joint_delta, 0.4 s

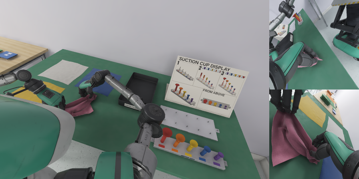R joints 91 29 -75 80 93 -61 -25, 598 -1 16, 1 3 -100, 33 95 3, 22, tips 15 28 124, 21 65 126, 4 65 126, -13 66 121, -27 68 110. L joints 104 55 -88 107 122 -72 -61, 446 110 47, 1 0 -100, 31 95 0, 0, tips 14 -39 125, 22 -52 126, 4 -52 126, -13 -47 122, -28 -49 109. Torso joints 161. Base. Camera 23 -205 619, 74 -11 -67, -4 -99 11

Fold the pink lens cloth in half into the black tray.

R501479498481495502502501t499499500m500500500r500501500l500500500 L500500500499500499499500t503478492i498512495m500505498r500500500l500500500 B500500500
